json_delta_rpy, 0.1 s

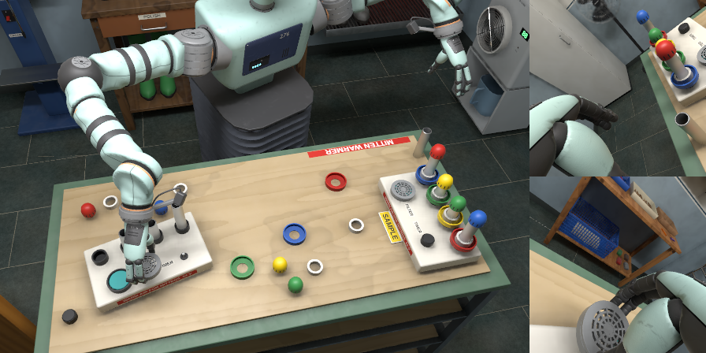R 526 -568 967, 0 0 -100, 72 -69 0, 52, tips 13 5 105, 20 70 105, 5 70 105. L 513 270 1073, 0 0 -100, -100 0 0, 81, tips 13 10 103, 18 -89 104, 3 -90 105. Base. Camera 1020 -585 1806, -52 33 -79, 53 85 0

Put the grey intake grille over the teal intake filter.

{"right": {"position": {"x": -9.3, "y": -19.2, "z": -5.2}, "rotation": {"roll": -0.3, "pitch": -0.4, "yaw": -1.3}, "grip": 0.47}}
